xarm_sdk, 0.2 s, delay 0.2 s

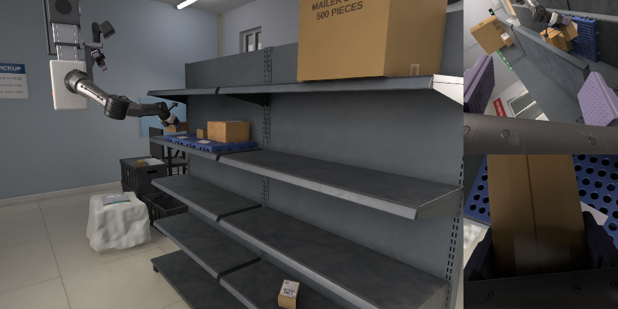R 557 -251 749, 60 46 -65, 60 -80 -1, 76. L 189 288 1167, 20 -85 -49, 43 52 -73, 94. Base. Camera 78 -2112 915, 42 89 -18, 91 -42 0
right.set_servo_cartesian([556.9, -251.0, 749.2, -179.4, -49.2, 36.7])
right.set_gripper_position(690)
left.set_servo_cartesian([188.5, 287.8, 1167.0, -123.7, 28.3, 175.8])
left.set_gripper_position(850)
base.move(0.0, 0.0, 0.0)

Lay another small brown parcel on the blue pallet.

right.set_servo_cartesian([656.7, -234.2, 740.1, -179.9, -49.2, 20.7])
right.set_gripper_position(650)
left.set_servo_cartesian([188.5, 287.8, 1167.1, -123.6, 28.3, 175.8])
base.move(0.0, -0.1, 0.0)
